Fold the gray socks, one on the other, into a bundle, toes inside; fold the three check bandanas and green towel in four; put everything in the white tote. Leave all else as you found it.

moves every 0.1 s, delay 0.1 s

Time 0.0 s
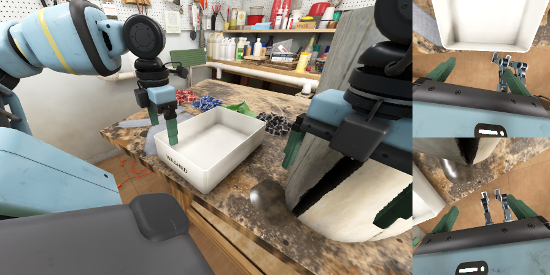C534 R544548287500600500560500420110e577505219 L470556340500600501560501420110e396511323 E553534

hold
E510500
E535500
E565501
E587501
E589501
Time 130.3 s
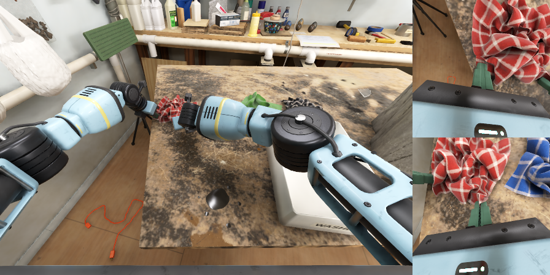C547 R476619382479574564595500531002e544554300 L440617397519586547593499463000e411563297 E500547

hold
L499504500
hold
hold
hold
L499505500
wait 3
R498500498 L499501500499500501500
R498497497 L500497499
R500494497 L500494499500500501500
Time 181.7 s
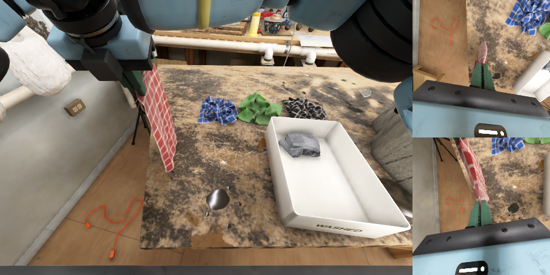C547 R466542320500591541600500501003e542502289 L463539356500600500600500500003e423513296 E500547

hold
hold
hold
hold
hold
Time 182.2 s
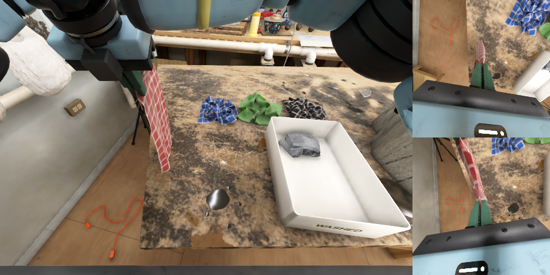C547 R466542320500591541600500501003e542502289 L463539356500600500600500500003e423513296 E500547

hold
hold
hold
hold
hold
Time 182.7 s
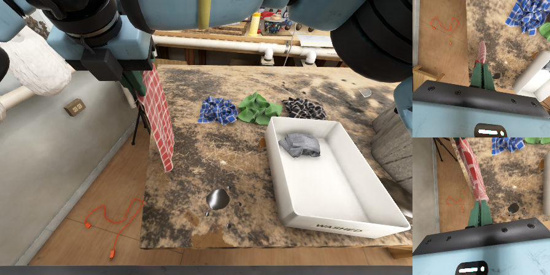C547 R466542320500591541600500501003e542502289 L463539356500600500600500500003e423513296 E500547

hold
hold
hold
hold
hold
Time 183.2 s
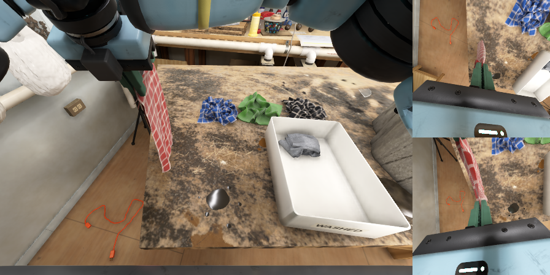C547 R466542320500591541600500501003e542502289 L463539356500600500600500500003e423513296 E500547

hold
hold
hold
hold
hold
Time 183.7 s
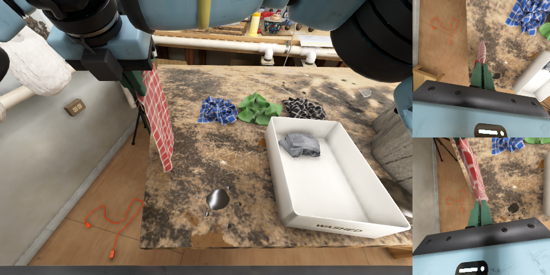C547 R466542320500591541600500501003e542502289 L463539356500600500600500500003e423513296 E500547

R500507500 L501508501
R500513501 L503515501
R502518501 L506520501500500501500
R504520501 L508522501e500506503
R510520501 L513522501
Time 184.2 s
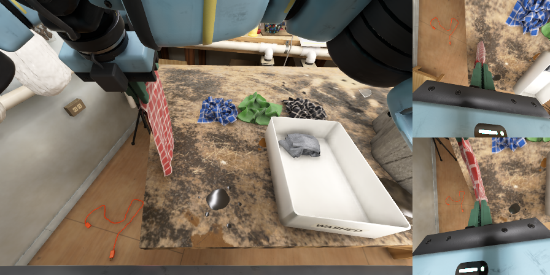C547 R467548321500591541600499501003e544505291 L465546356499600500600501500003e422516297 E500547

R515519500 L516520500
R520518500 L520518500
R522517500 L521517500
R522517500e523504505 L521517500
R520517500e521504504 L520517500
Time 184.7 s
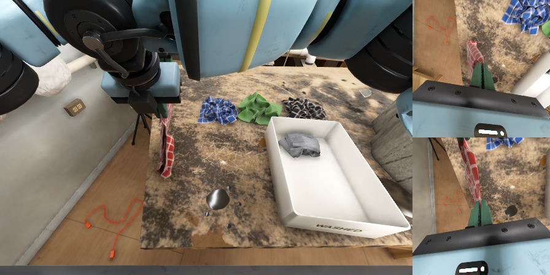C547 R477558321500591541600500501003e554508294 L475556356499600500600501500003e427520299 E500547

R519517500e520506504 L518517500
R519518500e519507504 L518518500
R519518500 L518517500
R519517500 L520516500
R519517500 L519518500
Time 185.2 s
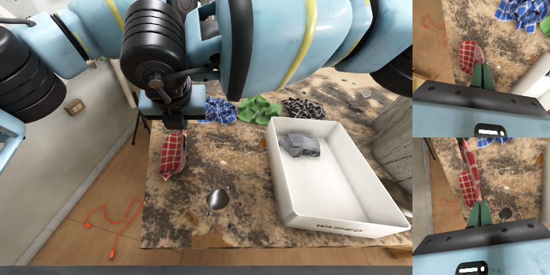C547 R486566321500591541600500501003e563511296 L484564356499600500600501500003e432524300 E500547

R519517500 L519517500
R518517500 L519517501
R519517500 L519517500
R520517500 L519516500
R519516500 L519516500
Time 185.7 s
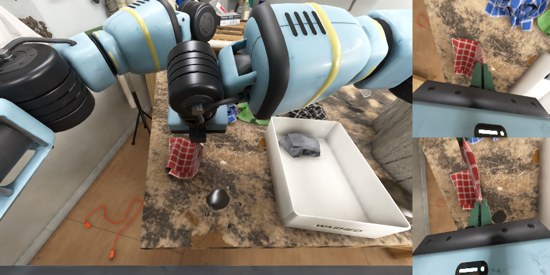C547 R498577321500591541600500501003e574516297 L495574356499600500600501501003e443530301 E500547

R519516500 L520516500
R519516500 L519517500
R520517500 L519517500
R520516501 L519516500
R520516500 L520516500
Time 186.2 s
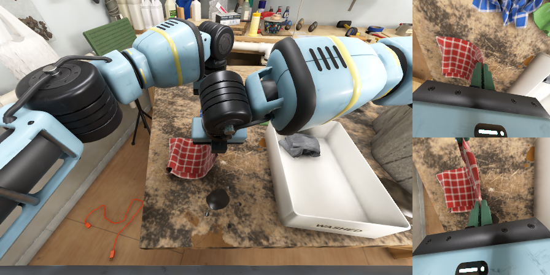C547 R508585321500591541600500501003e584521296 L506583356499600500600501501003e453535301 E500547

R519516500 L520515500
R516513500e514503497 L516512500
R511509500 L511509500e513502495
R505504500 L505505500
hold
